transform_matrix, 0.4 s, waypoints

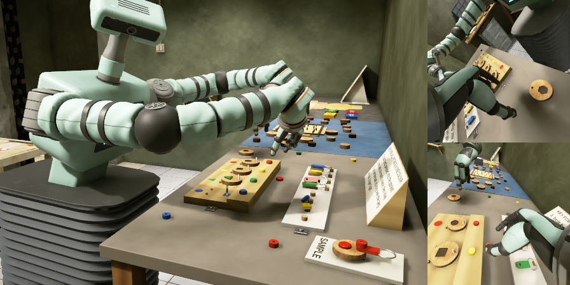R 608 51 887, -45 22 -87, 46 89 -1, 23, tips 13 14 105, 13 63 106, 5 36 63. L 501 277 888, 1 -1 -100, 19 98 -1, 42, tips 13 -2 105, 13 -77 105, 5 -37 63. Base. Camera 776 -846 1118, -36 91 -23, 93 37 1
right matrix: -0.765 0.463 -0.447 0.608 0.405 0.886 0.224 0.051 0.500 -0.010 -0.866 0.887; gripper: 0.023; thumb: 0.013 0.014 0.105; index: 0.013 0.063 0.106; middle: 0.005 0.036 0.063
left matrix: -0.982 0.189 0.009 0.501 0.189 0.982 -0.008 0.277 -0.010 -0.006 -1.000 0.888; gripper: 0.042; thumb: 0.013 -0.002 0.105; index: 0.013 -0.077 0.105; middle: 0.005 -0.037 0.063
base: 0.000 0.000 0.000

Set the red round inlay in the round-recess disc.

right matrix: -0.573 0.511 -0.641 0.609 0.340 0.860 0.381 0.068 0.745 0.000 -0.667 0.841; gripper: 0.019; thumb: 0.013 0.017 0.104; index: 0.013 0.060 0.105; middle: 0.005 0.036 0.062
left matrix: -0.984 0.178 -0.001 0.502 0.178 0.984 -0.002 0.279 0.001 -0.002 -1.000 0.883; thumb: 0.013 -0.002 0.104
